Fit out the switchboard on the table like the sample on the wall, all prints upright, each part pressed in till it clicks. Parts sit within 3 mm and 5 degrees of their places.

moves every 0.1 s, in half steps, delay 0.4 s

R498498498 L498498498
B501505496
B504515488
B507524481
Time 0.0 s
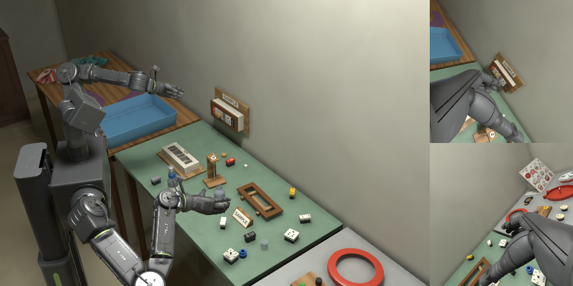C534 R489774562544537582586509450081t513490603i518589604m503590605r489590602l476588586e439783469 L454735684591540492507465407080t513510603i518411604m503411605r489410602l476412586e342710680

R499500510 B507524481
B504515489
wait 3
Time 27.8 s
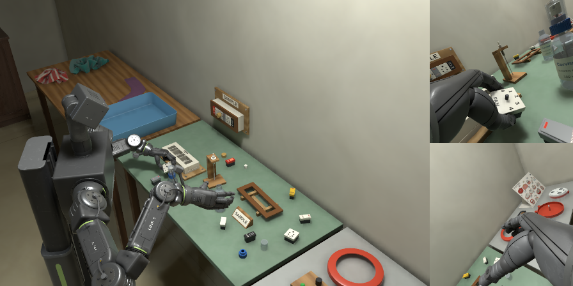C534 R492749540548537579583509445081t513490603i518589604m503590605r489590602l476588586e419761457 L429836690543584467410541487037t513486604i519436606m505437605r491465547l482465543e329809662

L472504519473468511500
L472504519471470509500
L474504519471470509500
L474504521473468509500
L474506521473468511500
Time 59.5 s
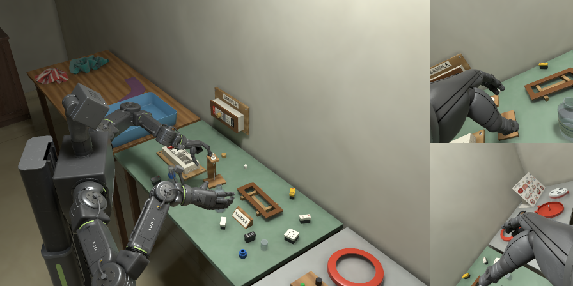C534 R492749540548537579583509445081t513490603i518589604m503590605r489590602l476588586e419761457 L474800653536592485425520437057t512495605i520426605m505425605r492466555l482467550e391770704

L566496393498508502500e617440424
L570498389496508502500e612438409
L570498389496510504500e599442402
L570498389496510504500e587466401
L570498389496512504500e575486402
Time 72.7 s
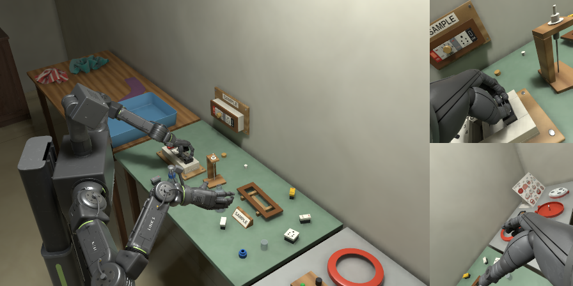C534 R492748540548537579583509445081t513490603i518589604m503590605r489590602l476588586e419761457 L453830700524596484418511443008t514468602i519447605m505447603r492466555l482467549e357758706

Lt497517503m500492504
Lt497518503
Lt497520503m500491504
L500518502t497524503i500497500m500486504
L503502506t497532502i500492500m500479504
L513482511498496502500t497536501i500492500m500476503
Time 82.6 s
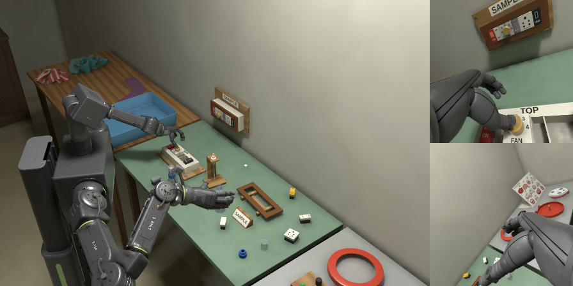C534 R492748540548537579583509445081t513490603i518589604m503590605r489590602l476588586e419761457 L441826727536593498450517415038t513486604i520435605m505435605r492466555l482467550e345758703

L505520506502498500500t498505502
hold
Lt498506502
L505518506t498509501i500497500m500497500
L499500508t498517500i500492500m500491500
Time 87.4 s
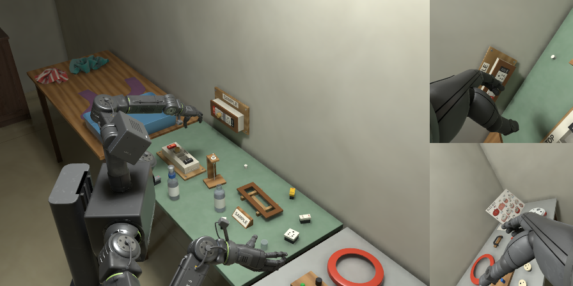C534 R527748476559537572575508434081t513490603i518589604m503590605r489590602l476588586e444761403 L461787707498594534412515454057t512496605i520426605m505426605r492466555l482467550e381729643

L517506484
L539512464
L565520444500502500500
L580526428500504500500
L591530419500506502500
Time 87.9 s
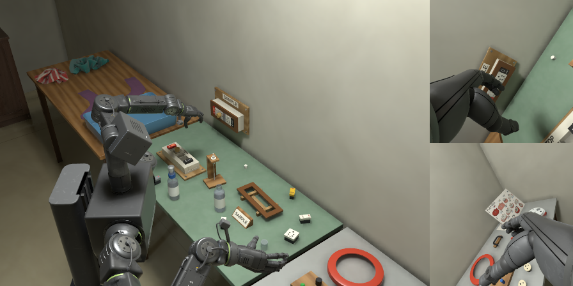C534 R527749476559537572575509434081t513490603i518589604m503590605r489590602l476588586e444761403 L462787706498594534412515454057t512496605i520426605m505426605r492466555l482467550e381729643

L594530417500508502500
L596530416502510502500
L596530414502510502500
L596530414500510502500
L594532415500510502500
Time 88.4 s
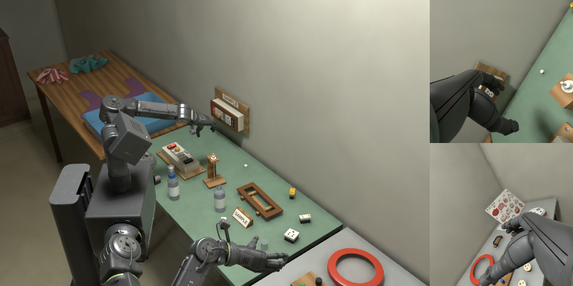C534 R527749476559537572575509434081t513490603i518589604m503590605r489590602l476588586e444761403 L478792692498594534411514456057t512496605i520426605m505426605r492466555l482467550e387732647

L594532415500510502500
L594532415500510502500
L596530414500510502500
L596532414500510502500
L596530414500510500500
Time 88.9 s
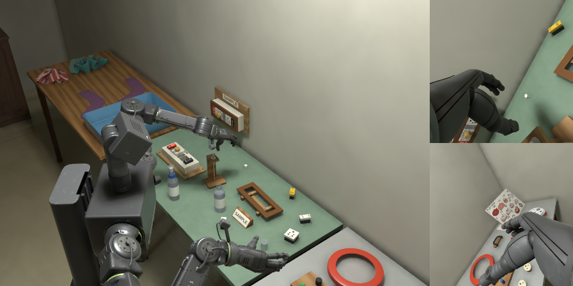C534 R527749476559537572575509434081t513490603i518589604m503590605r489590602l476588586e444761403 L500799673498594535408512463057t512496605i520426605m505426605r492466555l482467550e404741656

L594532415500510500500
L594530415502510500500
L594530415502510502500e610550469
L594530415502510502500
L594530415500510502500
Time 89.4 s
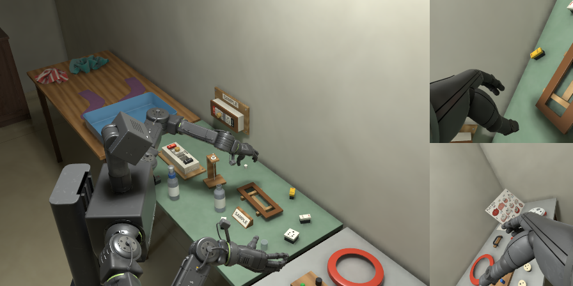C534 R527749476559537572575509434081t513490603i518589604m503590605r489590602l476588586e444761403 L525808652499594535405510471057t512496605i520426605m505426605r492466555l482467550e433757658

L594530415500510502500
L594530415500510500500
L594532417502510500500
L594532417502510500500
L593534419500510502500
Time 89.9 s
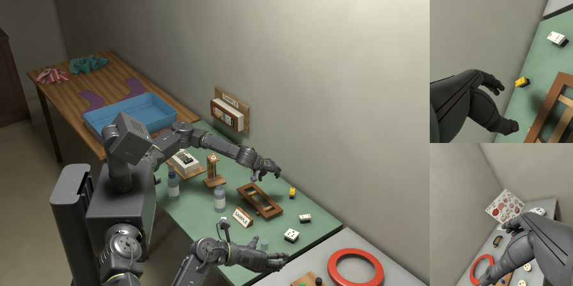C534 R527749476559537572575509434081t513490603i518589604m503590605r489590602l476588586e444761403 L545814634500593536403508477057t512496605i520426605m505426605r492466555l482467550e453766651

L589534421500510500500
L578534432
L565530444
L545526462
L528520477
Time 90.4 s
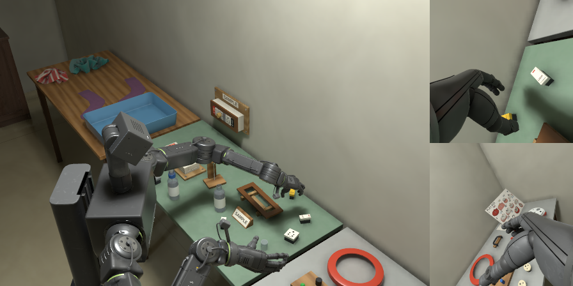C534 R527749475559537572575509434081t513490603i518589604m503590605r489590602l476588586e444761403 L569823614501593536401506485057t512496605i520426605m505426605r492466555l482467550e478775630

L513516491
L506512495e509498485
hold
L500502502500500500500
L498498502
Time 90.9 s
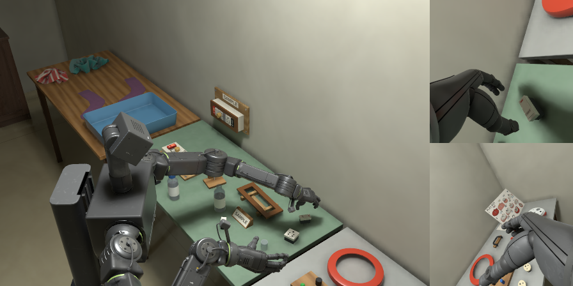C534 R527749475559537572575509434081t513490603i518589604m503590605r489590602l476588586e444761403 L579828605501593536401507487057t512496605i520426605m505426605r492466555l482467550e486778617

hold
hold
hold
hold
L498500502
hold
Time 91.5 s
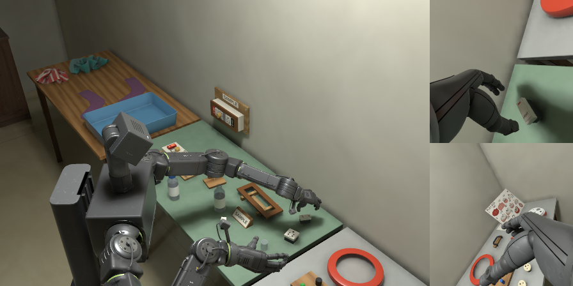C534 R527749475559537572575509434081t513490603i518589604m503590605r489590602l476588586e444761403 L579830604502593536401507487057t512496605i520426605m505426605r492466555l482467550e487777615

hold
L496498502
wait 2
L496512502
L494526503
L494540503
L494546503t500498500i500502500m500501501
L494542503t500495500m500503500
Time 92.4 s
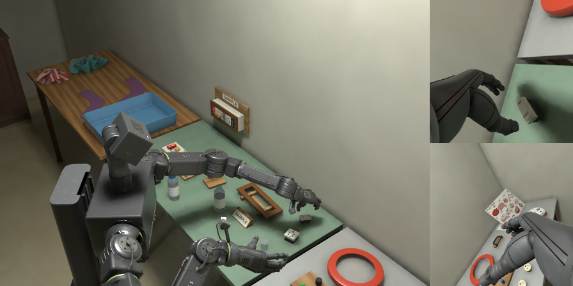C534 R527749475559537572575509434081t513490603i518589604m503590605r489590602l476588586e444761403 L579830605502593536401507487057t512496605i520426605m505426605r492466555l482467550e486778616

L496532500t500499500m500502500
L496522500t500496500i500504500m500505500
L498516500t500496500i500504500m500505500
L498510502i500504500m500505500
L498506500t500496500i500505500m500505500
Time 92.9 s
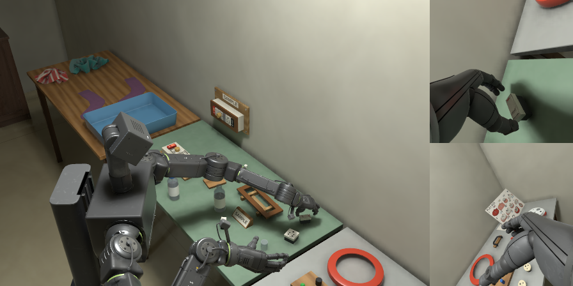C534 R527749475559537572575509434081t513490603i518589604m503590605r489590602l476588586e444761403 L579839605501593536401507487052t513493605i520427605m505428605r492466555l482467550e486782613

L498502500t500496500i500505500m500505500
Lt500501500i500505500m501500500
Lt500499500i500501500m500501500
Lt501490499i500503499m500504499r500500499l500500499
Lt502481497i500507499m500509498r500500498l501500498
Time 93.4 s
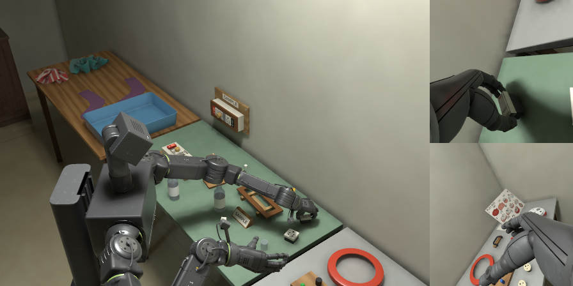C534 R527749475559537572575509434081t513490603i518589604m503590605r489590602l476588586e444761403 L579842605502593536401507487043t512489605i520433605m505434605r492466555l482467550e486783612

L496496502t502476495i499510498m500511497
L494472505r500500498l501500498
L489446513t502477495i499512498m499513497r500500498l501500498
L475424535r500500498
L456420561t502477495r500500498l500500498
